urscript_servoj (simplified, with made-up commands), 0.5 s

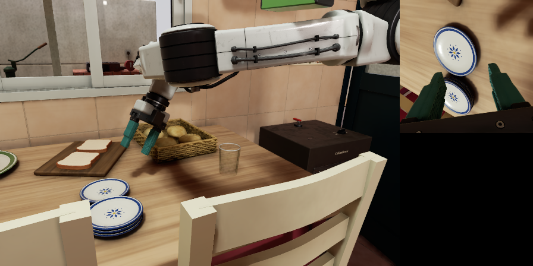R joints -64 83 95 88 -55 -98 157, 812 280 114, 0 52 -86, -1 -86 -52, 60. Torso joints 371. Camera 157 609 386, 72 -62 -31, -65 -76 2
servoj([-1.1217, 1.4513, 1.6530, 1.5323, -0.9577, -1.7059, 2.7450])
rq_move(92)
set_torso([0.371])

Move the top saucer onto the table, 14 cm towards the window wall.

halt
